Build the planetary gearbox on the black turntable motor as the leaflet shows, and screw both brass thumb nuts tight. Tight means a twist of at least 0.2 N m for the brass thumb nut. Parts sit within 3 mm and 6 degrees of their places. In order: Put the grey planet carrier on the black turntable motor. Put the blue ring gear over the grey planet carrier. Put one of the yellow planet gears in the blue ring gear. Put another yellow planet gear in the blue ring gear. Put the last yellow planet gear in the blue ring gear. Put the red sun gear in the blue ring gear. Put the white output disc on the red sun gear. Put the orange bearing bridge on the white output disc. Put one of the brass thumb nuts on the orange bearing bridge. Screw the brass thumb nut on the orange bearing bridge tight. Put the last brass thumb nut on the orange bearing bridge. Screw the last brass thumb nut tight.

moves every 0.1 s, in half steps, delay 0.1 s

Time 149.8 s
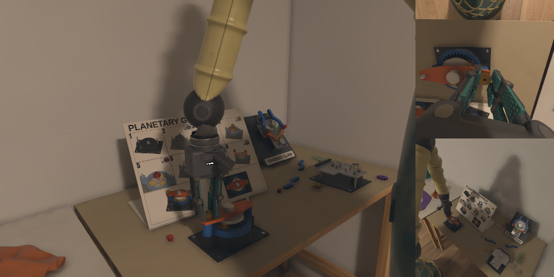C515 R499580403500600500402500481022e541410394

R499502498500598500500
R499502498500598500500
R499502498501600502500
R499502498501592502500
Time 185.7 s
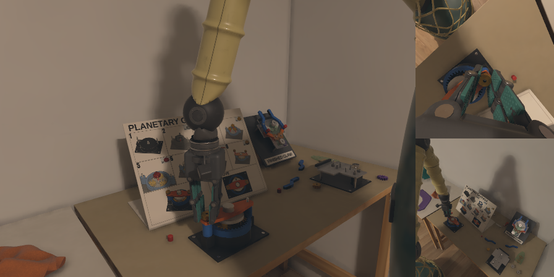C515 R499582403500600500405500530023e538411391

R500500500500518500500
R500500500500512500500
hold
hold
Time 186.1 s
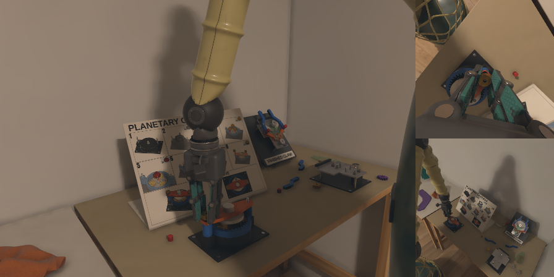C515 R499582403500600500409500540022e537411389

R499500498500500500514
R499500498500500500510
hold
hold
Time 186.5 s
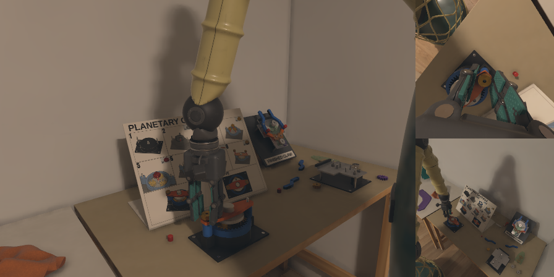C515 R499582403500600500409501541032e537411389

hold
hold
R500498500500462500500
R500498500500430500500
R503500501500448500500
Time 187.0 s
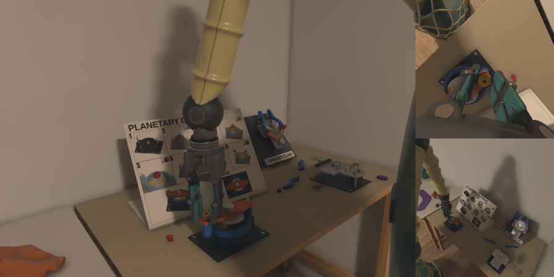C515 R499582403500600500401500515032e539411392

hold
R499500498
hold
R500500500500500500468
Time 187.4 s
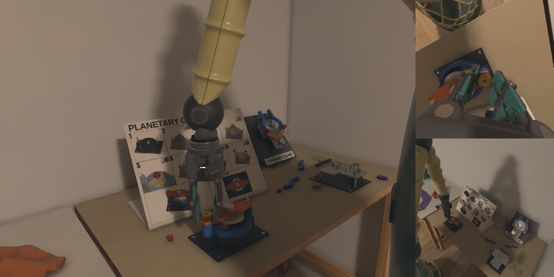C515 R499582403500600500400500507032e539411393

hold
hold
hold
R500498500500502500500
R500498500500510500500
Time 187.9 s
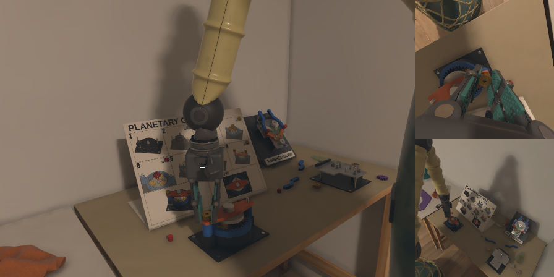C515 R499582403500600500400500507022e539411393

R500498500500518500500
R500500500500498500500
hold
hold
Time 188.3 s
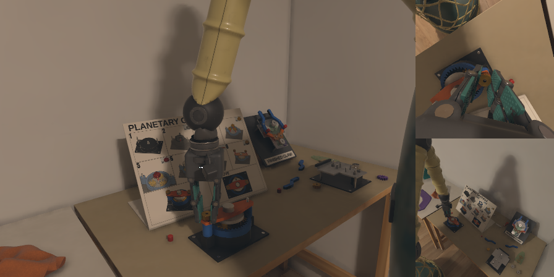C515 R499582403500600500400500510022e539411393

hold
hold
R500500500500510500500
R500500500500522500500
R499500498500528500500
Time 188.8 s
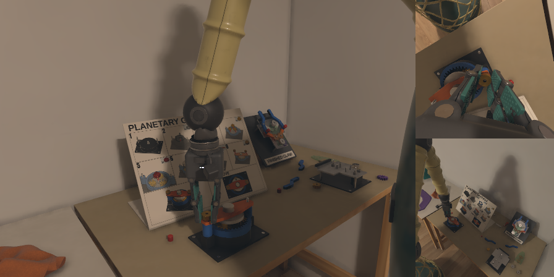C515 R499582403500600500401500512022e539411393

R499500498500526500500
R500500500500522500500
R500500500500520500500
hold
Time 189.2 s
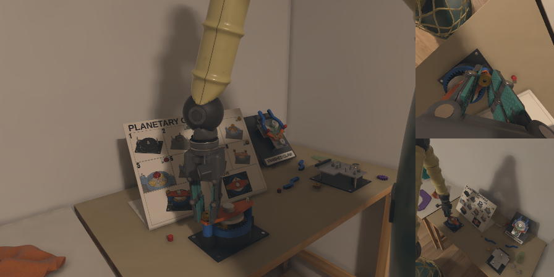C515 R499582403501600500404501529023e538411390

hold
R499500498500510500500
R499500498500516500500
R500500500500512500500
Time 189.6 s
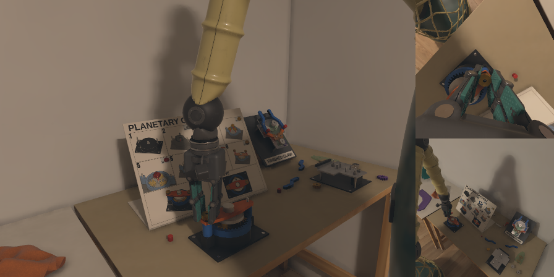C515 R499582403501600500407501536023e537411389

hold
hold
R500500500500508500500
R499500498500514500500
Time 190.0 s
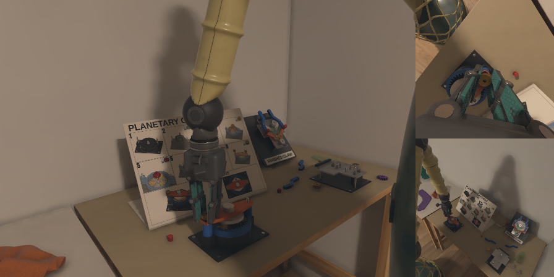C515 R499582403501600500409501541022e537411388

R499500498500512500500
hold
hold
R500500500500502500515
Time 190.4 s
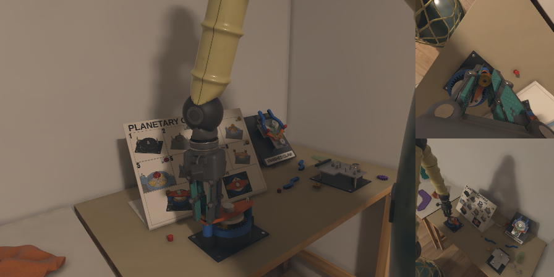C515 R499582403501600500411501546022e537411387

R500500500500502500510
hold
hold
hold
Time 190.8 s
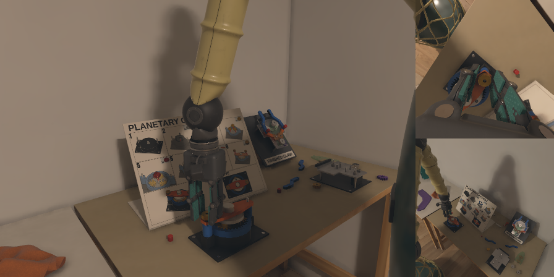C515 R499582403501600500412501547032e537411387

hold
R499498498500472500500
R500498500500442500500
R502500499500432500500
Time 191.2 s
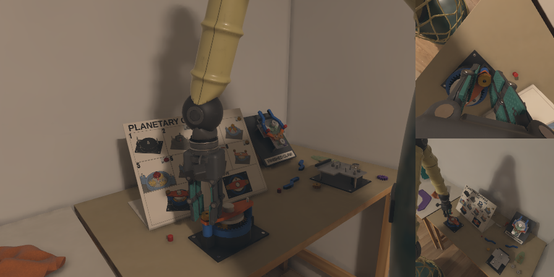C515 R499582403501600500406501533032e537411388

R502500499500436500500e514500535
R499498498500462500500
R500500500500488500500
hold
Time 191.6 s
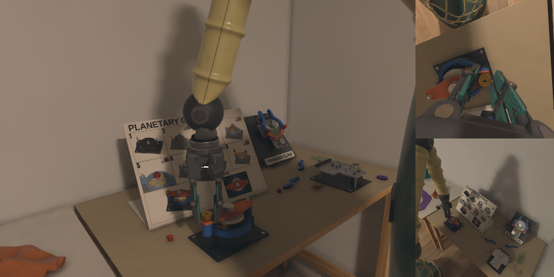C515 R499582403501600500400501497032e540411394

hold
R500498500500500500468
hold
hold
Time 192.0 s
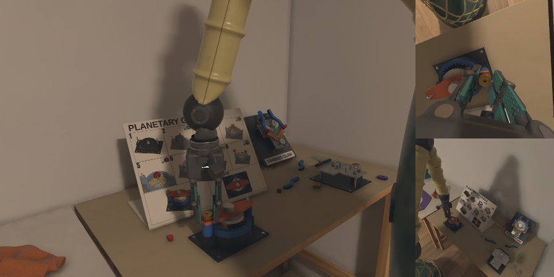C515 R499582403500600500400500497023e540411395

R500500500
R500500500500502500500
R500500500500510500500
R500500500500516500500
R500500500500512500500
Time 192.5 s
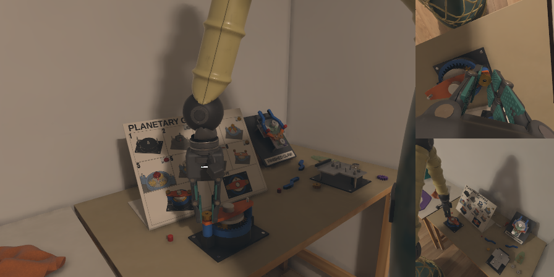C515 R499582403501600500400501500022e540411394

hold
R500500500500498500500
hold
hold
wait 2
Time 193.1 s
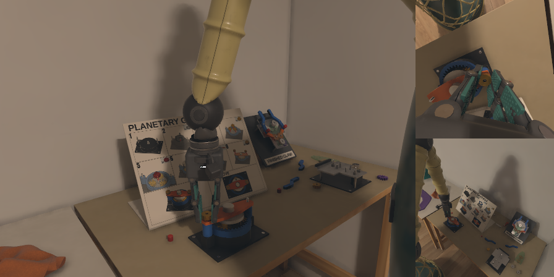C515 R499582403501600499400501504022e539411394

R500500500500510500500
R500500500500522500500
R500500500500526500500
R500500500500526500500
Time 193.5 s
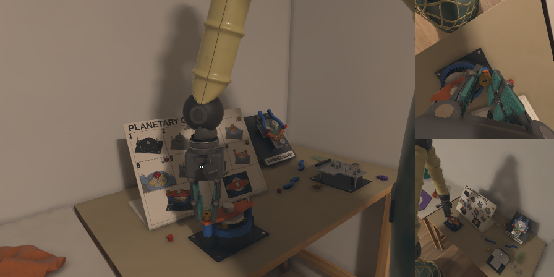C515 R499582403501600499401501514022e539411393

R500500500500524500500
R500500500500520500500
hold
hold
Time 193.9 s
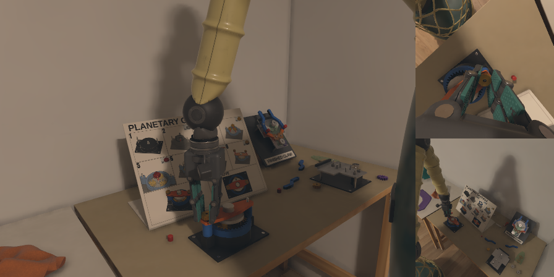C515 R499582403501600499404501528023e538411391

R500500500500504500515
R500500500500502500509
hold
hold
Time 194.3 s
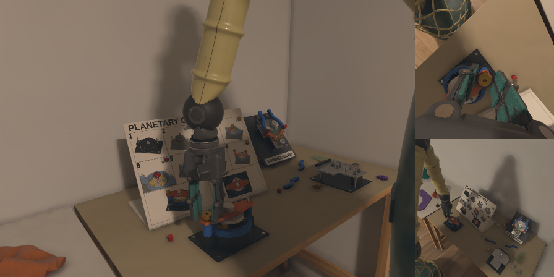C515 R499582403501600499404501529033e538411391

hold
hold
R500484500503500501500
R503468501
R516454510500496500500
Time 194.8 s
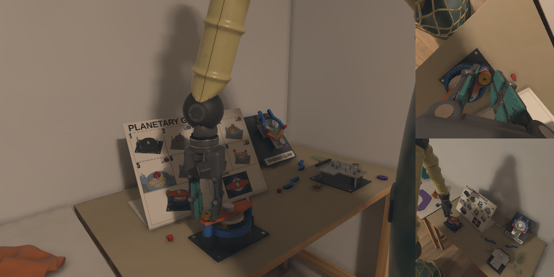C515 R499580403500600500404500529032e539410389

R530450523500492500508
R551460545500486500500
R567476560500482500500
R576490566500480500500e563486561
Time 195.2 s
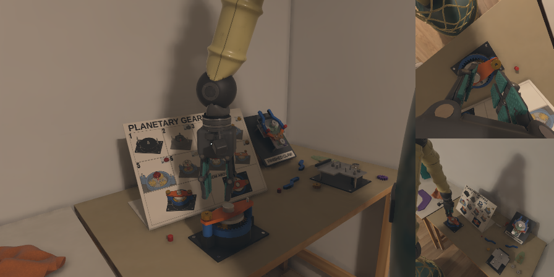C515 R510570412499600500402499519040e555402395

R580498569501478497500e561492562
R581502571501476497500e558496559
R581504571502476499500e554498557
R582510568502478499500e552502556
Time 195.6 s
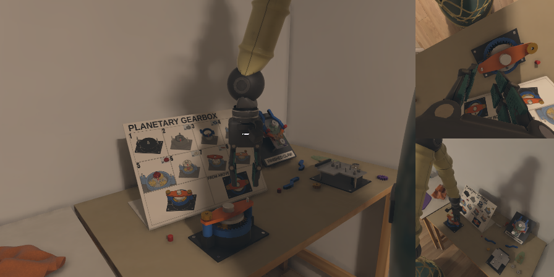C515 R528570427499600500400499502040e569400409

R582514568501478497500e552508556
R580518569501478497500e549512555
R581520571504478498500e549514555
R580524569504478498500e549516555
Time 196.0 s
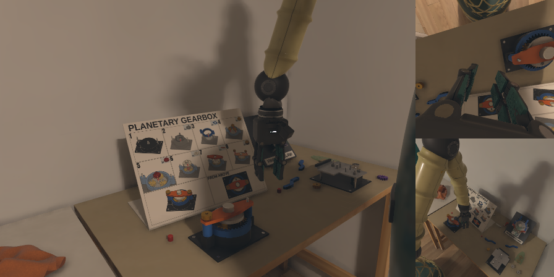C515 R546574442499600500401499485040e583403423

R580526569502478499500e548520553
R580526569501478497500e552522551
R579526567503478497500e556522549
R580526569504478498500e559524548
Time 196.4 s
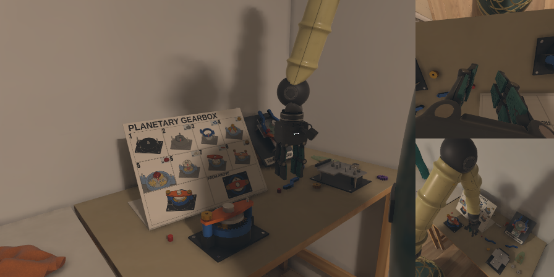C515 R563580456500600499405499468040e597408436

R580526569502478499500
R580528569501478497500
R578528570501478497500
R573528563502480499500
